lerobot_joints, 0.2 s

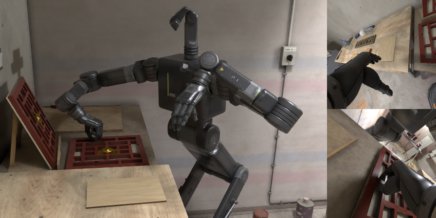R joints 71 53 -76 93 118 -95 -102, 370 -235 873, -6 6 -100, -78 62 8, 3, tips 15 34 124, 16 58 126, 7 45 62, -10 42 56, -22 42 51. L joints 76 69 -38 142 80 -104 63, 338 255 1081, 0 0 -100, -100 0 0, 96, tips 15 12 123, 21 -106 124, 4 -106 125, -13 -107 122, -28 -104 102. Torso joints 276. Base. Camera 1240 1021 1497, -69 -66 -30, -70 72 2
{"right_j1.pos": 71.3, "right_j2.pos": 53.2, "right_j3.pos": -76.3, "right_j4.pos": 93.2, "right_j5.pos": 117.7, "right_j6.pos": -95.5, "right_j7.pos": -102.1, "right_grip.pos": 3, "right_thumb_x.pos": 15.4, "right_thumb_y.pos": 34.0, "right_thumb_z.pos": 124.0, "right_index_x.pos": 15.8, "right_index_y.pos": 58.1, "right_index_z.pos": 125.8, "right_middle_x.pos": 6.6, "right_middle_y.pos": 44.9, "right_middle_z.pos": 62.3, "right_ring_x.pos": -9.8, "right_ring_y.pos": 42.5, "right_ring_z.pos": 55.9, "right_little_x.pos": -22.1, "right_little_y.pos": 41.9, "right_little_z.pos": 51.1, "left_j1.pos": 76.4, "left_j2.pos": 68.7, "left_j3.pos": -37.7, "left_j4.pos": 141.8, "left_j5.pos": 79.8, "left_j6.pos": -103.7, "left_j7.pos": 63.5, "left_grip.pos": 100, "left_thumb_x.pos": 15.0, "left_thumb_y.pos": 12.0, "left_thumb_z.pos": 123.1, "left_index_x.pos": 21.1, "left_index_y.pos": -105.7, "left_index_z.pos": 124.2, "left_middle_x.pos": 4.0, "left_middle_y.pos": -106.2, "left_middle_z.pos": 125.3, "left_ring_x.pos": -12.6, "left_ring_y.pos": -106.9, "left_ring_z.pos": 121.5, "left_little_x.pos": -28.2, "left_little_y.pos": -104.4, "left_little_z.pos": 102.2, "t1.pos": 276.0, "forward.pos": 0.0, "left.pos": 0.0, "turn_left.pos": 0.0}

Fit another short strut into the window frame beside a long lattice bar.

{"right_j1.pos": 71.4, "right_j2.pos": 53.2, "right_j3.pos": -76.3, "right_j4.pos": 93.2, "right_j5.pos": 117.7, "right_j6.pos": -95.4, "right_j7.pos": -102.0, "right_grip.pos": 5, "right_thumb_x.pos": 15.4, "right_thumb_y.pos": 31.8, "right_thumb_z.pos": 124.1, "right_index_x.pos": 15.8, "right_index_y.pos": 59.7, "right_index_z.pos": 125.7, "right_middle_x.pos": 6.6, "right_middle_y.pos": 45.0, "right_middle_z.pos": 62.3, "right_ring_x.pos": -9.9, "right_ring_y.pos": 41.9, "right_ring_z.pos": 56.4, "right_little_x.pos": -21.6, "right_little_y.pos": 41.4, "right_little_z.pos": 51.4, "left_j1.pos": 76.4, "left_j2.pos": 68.7, "left_j3.pos": -37.7, "left_j4.pos": 141.8, "left_j5.pos": 79.8, "left_j6.pos": -103.8, "left_j7.pos": 63.4, "left_grip.pos": 100, "left_thumb_x.pos": 15.0, "left_thumb_y.pos": 11.9, "left_thumb_z.pos": 123.1, "left_index_x.pos": 21.1, "left_index_y.pos": -105.6, "left_index_z.pos": 124.2, "left_middle_x.pos": 4.0, "left_middle_y.pos": -106.2, "left_middle_z.pos": 125.3, "left_ring_x.pos": -12.6, "left_ring_y.pos": -106.9, "left_ring_z.pos": 121.5, "left_little_x.pos": -28.2, "left_little_y.pos": -104.3, "left_little_z.pos": 102.2, "t1.pos": 275.9, "forward.pos": 0.1, "left.pos": 0.0, "turn_left.pos": 0.0}
